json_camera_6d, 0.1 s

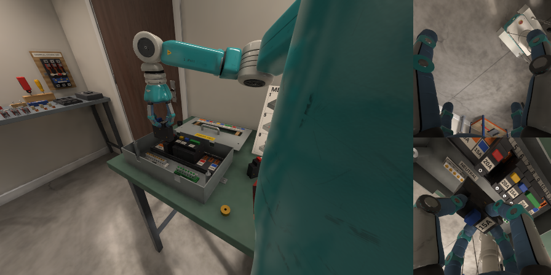R -150 -52 473, -1 87 50, 87 25 -43, 40, tips 0 -32 122, 14 0 122, 0 22 121, -16 0 122. L -470 -35 -101, 0 87 50, 50 -43 75, 126, tips 0 73 123, 73 0 123, 0 -73 123, -73 0 123. Base. Head -60 30. Camera 366, 0 -87 -50
{"right": {"position": [-0.150, -0.052, 0.473], "rotation": [0.493, -0.430, 0.756, 0.870, 0.249, -0.426], "gripper": 0.040, "thumb": [0.000, -0.032, 0.122], "index": [0.014, 0.000, 0.122], "middle": [0.000, 0.022, 0.121], "ring": [-0.016, 0.000, 0.122]}, "left": {"position": [-0.470, -0.035, -0.101], "rotation": [-0.866, -0.249, 0.434, 0.500, -0.433, 0.750], "gripper": 0.126, "thumb": [0.000, 0.073, 0.123], "index": [0.073, 0.000, 0.123], "middle": [0.000, -0.073, 0.123], "ring": [-0.073, 0.000, 0.123]}, "base": [0.000, 0.000, 0.000], "head": [-1.047, 0.523]}

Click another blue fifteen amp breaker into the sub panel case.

{"right": {"position": [-0.157, -0.062, 0.490], "rotation": [0.834, -0.271, 0.480, 0.551, 0.419, -0.722], "gripper": 0.026, "thumb": [0.000, 0.009, 0.094], "index": [-0.031, 0.000, 0.066], "middle": [0.000, -0.024, 0.074], "ring": [0.029, 0.000, 0.072]}, "left": {"position": [-0.470, -0.035, -0.101], "rotation": [-0.866, -0.249, 0.434, 0.500, -0.433, 0.750], "gripper": 0.126, "thumb": [0.000, 0.073, 0.123], "index": [0.073, 0.000, 0.123], "middle": [0.000, -0.073, 0.123], "ring": [-0.073, 0.000, 0.123]}, "base": [0.000, 0.000, 0.000], "head": [-1.046, 0.523]}
